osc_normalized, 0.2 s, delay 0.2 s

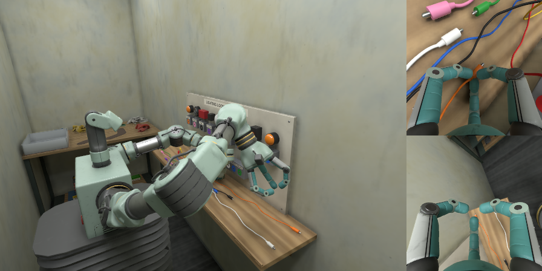R 443 -475 283, 30 -51 -81, -41 70 -59, 23, tips 0 -19 133, 17 9 133, -17 9 132. L 568 110 7, 0 58 -81, 0 81 58, 10, tips 0 14 133, 12 -5 133, -11 -6 133. Base. Camera 2 -878 640, 44 84 -31, 88 -48 -4

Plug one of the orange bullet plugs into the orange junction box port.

[0.000, 0.000, 0.000, 0.000, 0.000, 0.000, 0.68, 0.000, 0.000, 0.000, 0.000, 0.000, 0.000, 0.000, 0.000, 0.000, 0.000, 0.000, 0.000, 0.000, 0.000, 0.000, 1.00, 0.000, -0.024, -0.013, -0.012, 0.009, -0.022, 0.026, 0.013, -0.023, 0.000, 0.000, 0.000]
